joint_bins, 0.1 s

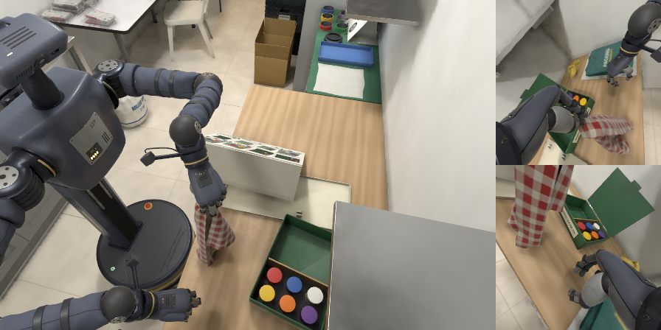R joints 79 76 -92 111 77 -44 11, 511 -320 125, -1 -1 -100, 88 47 -1, 33, tips 15 24 124, 24 72 125, 6 72 125, -10 40 66, -21 39 59. L joints 90 10 -70 90 70 -78 32, 530 -112 326, 2 -2 -100, -68 73 -3, 0, tips 12 -39 125, 26 -46 124, 7 -52 126, -10 -43 56, -22 -42 51. Torso joints 700. Base. Camera 735 -415 1002, -17 57 -81, 96 29 0

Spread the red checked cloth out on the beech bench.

126 129 128 135 109 124 156 96 128 128 128 128 128 128 128 128 128 128 129 128 128 129 128 127 127 127 123 127 130 124 1 128 128 128 128 128 128 128 128 128 128 128 128 128 128 128 128 128 128 128
